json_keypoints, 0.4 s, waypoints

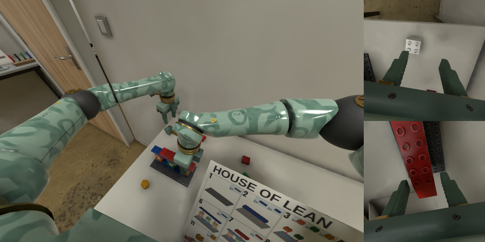R 375 74 862, 0 0 -100, 99 -15 0, 52. L 588 236 853, 1 0 -100, 94 -34 1, 52. Base. Camera 174 26 1302, 66 23 -71, 32 -95 0
{"right": {"points": [375.1, 73.3, 981.9, 339.9, 79.4, 861.8, 411.0, 68.3, 862.0]}, "left": {"points": [587.2, 236.4, 973.2, 622.1, 223.6, 853.6, 554.8, 248.1, 852.8]}, "base": [0.0, 0.0, 0.000]}

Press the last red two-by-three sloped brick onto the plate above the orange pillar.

{"right": {"points": [375.4, 72.4, 1009.7, 340.2, 78.8, 889.6, 411.1, 67.1, 889.7]}, "left": {"points": [586.6, 224.0, 990.4, 621.5, 211.2, 870.8, 554.2, 235.7, 870.0]}, "base": [0.1, -0.1, 0.000]}
